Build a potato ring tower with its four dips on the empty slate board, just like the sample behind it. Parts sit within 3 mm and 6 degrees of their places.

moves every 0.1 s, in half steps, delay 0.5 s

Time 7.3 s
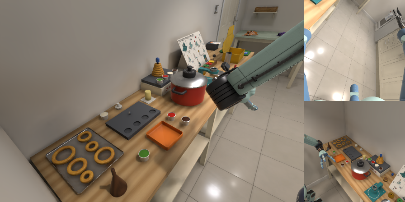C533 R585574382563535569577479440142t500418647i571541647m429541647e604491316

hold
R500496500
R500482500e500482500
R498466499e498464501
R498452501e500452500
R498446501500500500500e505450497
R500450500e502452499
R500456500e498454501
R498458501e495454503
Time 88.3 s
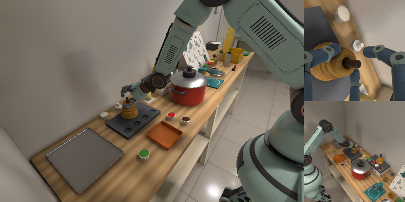C533 R462606418430563534513465593047t500465647i522513645m471518646e543491372

Rt500501500i502501500
hold
hold
R501480498
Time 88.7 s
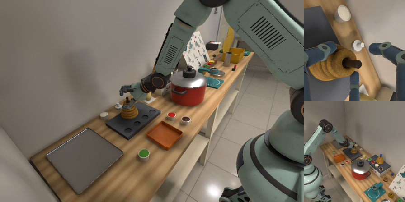C533 R462606418430563534513465593064t500458647i532518646m465521646e543491372

R502460494
R510458480
R517472461t500501500i499499500m501499500
R524490442500502500500i500500501
R533504426i500500501
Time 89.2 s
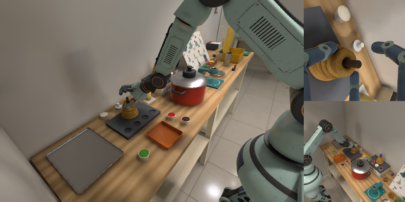C533 R462605418430563534513465593065t500459647i535520646m465521646e544490371

R535516416502502501500i500501500
R539522411502502501500
R540524409502504501500
R540526409502504499500
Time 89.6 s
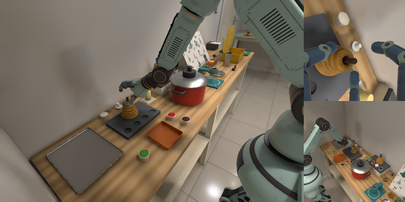C533 R465598410430563534514465593064t500460647i534520647m465520646e548484365

R539526411502502499500
R540526409502502501500
R540526409502504501500
R538524409
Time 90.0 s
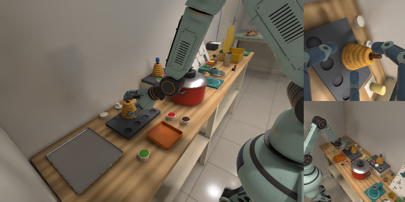C533 R474602391430562537516463592063t500460647i534520647m466520646e547481357

R537524411502502499500
R536524414
R531526424500502500500
R521528439500502500500
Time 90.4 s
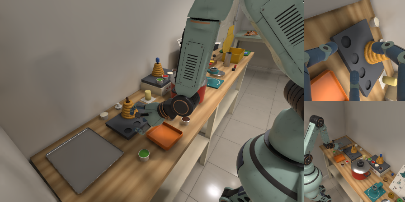C533 R482607372431561539518462591064t500460647i534520647m466520646e541483347

R509530459
R500526479
R498516491
hold
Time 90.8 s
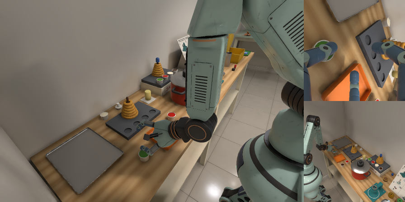C533 R490613353432561541519461590064t500460647i534520647m466520646e535487333

hold
hold
R488510505
R478520511
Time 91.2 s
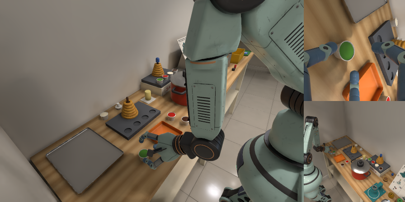C533 R491618348433561541519460590064t500460647i534520647m466520646e531491327

R475524514
R480522513
R485518510
R488514507
hold
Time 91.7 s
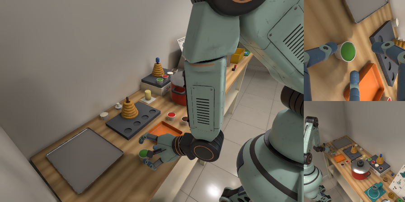C533 R490619348433561541519461590064t500460647i534520647m466520646e528494327

hold
Rt500506500i495497500m505497500
R500500500t500512500i490494500m510494500
Rt500512500i490494500m510494500
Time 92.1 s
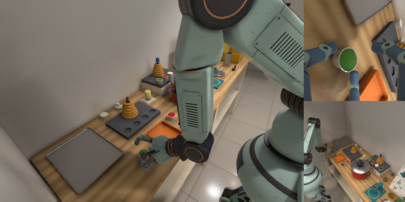C533 R485624351433561541519461590064t500460647i534520647m466520646e525498330

Ri490494500m510494500
Rt500503499i497498499m504498499
Rt500506497i494496497m508494496
Rt500511495i491494495m512491494
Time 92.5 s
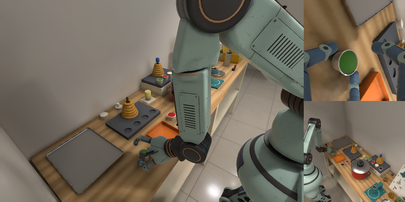C533 R485624351432561541519461590058t500463647i532519647m468519646e525499330

Ri492495496
Rt500513496i493496497m511488495
Rt500511497m510486495
hold
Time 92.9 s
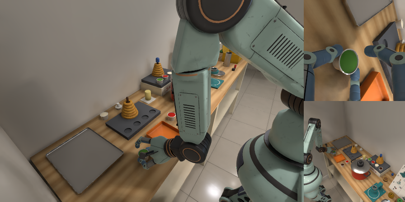C533 R485624351432561541519461590042t500470647i523514646m474517647e525499330

Rm510485495
hold
R500498500
R499482504
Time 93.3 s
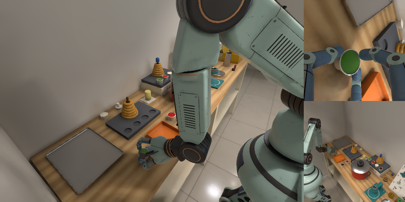C533 R485624351432561541519461590033t500472646i514508642m477518646e525499330

R495464511m509484494
R483464531
R470472550500498500500
R459482567500496500500
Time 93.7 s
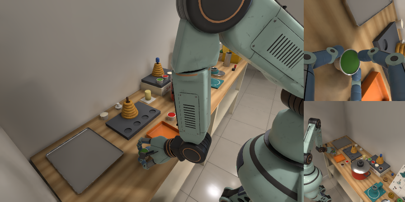C533 R485624351432561541519461590032t500472646i513507641m477518646e525498330

R453490578500496500500
R453494580500496500500
R455494575500496500500
R462496562m509484494
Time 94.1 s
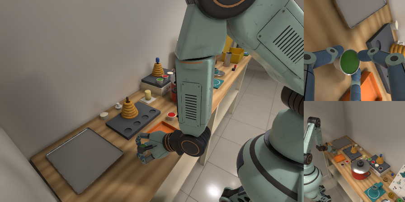C533 R482618355432561541519461590032t500471646i513507641m476517646e530492336

R466500555500498500500
R473502546
R480504536500498500500
R487508523
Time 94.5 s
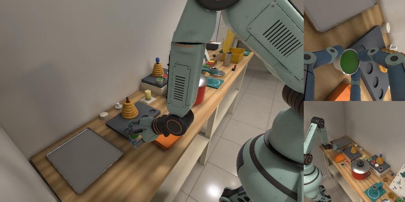C533 R473616370431561539517460590032t500471647i513507641m476517646e532492346

R492510514
R494508507
R497504503
R500502500
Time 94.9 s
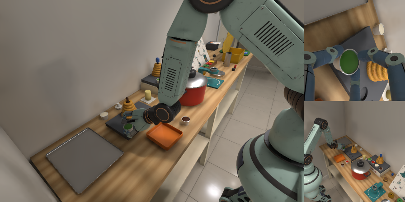C533 R465616383431561538515460591033t500471647i513507641m475516646e533494355

Rm509484495
hold
hold
R500502500
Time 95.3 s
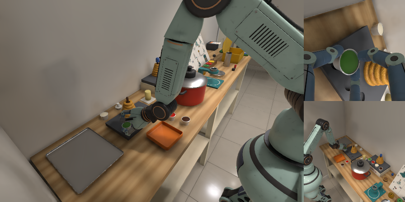C533 R464618386431561538515461591033t500471647i513507641m475516646e532495356

R496504499
R496506499
R498508499
R500510500
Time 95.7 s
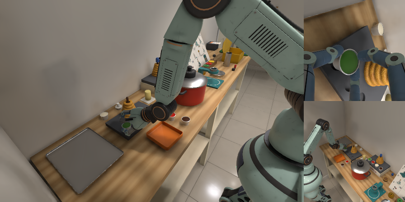C533 R464618386431561538515461591033t500471647i513507641m474515647e531496356

R500510500
R500510500
R500500500
hold
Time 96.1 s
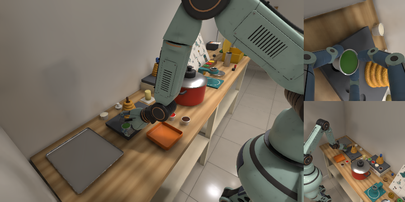C533 R463619386431561538515461591033t500471647i513507641m474515647e531497357

hold
hold
hold
hold
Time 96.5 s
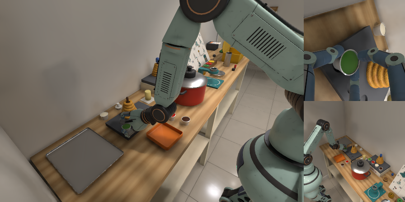C533 R463620386430561538515461591033t500472646i513507641m474516647e530497357

hold
hold
R499502502
R499506502
R498508499
R498512501
R499500502m511485493
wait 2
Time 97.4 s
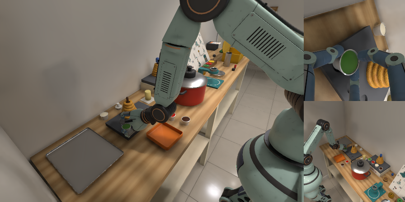C533 R463620386431561538515461591033t500472646i513507641m474515647e530497357

hold
hold
hold
hold
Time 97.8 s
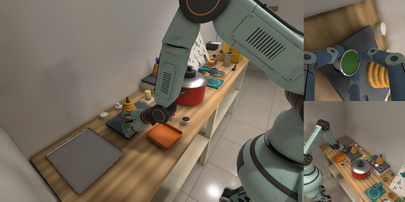C533 R463620386431561538515461591033t500472646i513507641m474516647e530498357

R500502500
hold
R500506500
R499510502
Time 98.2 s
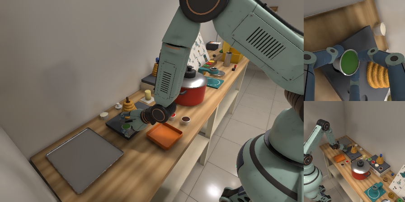C533 R463620386431561538515461591033t500472646i513507641m474516646e530498357

R499512502
R500500500
R498496499
hold
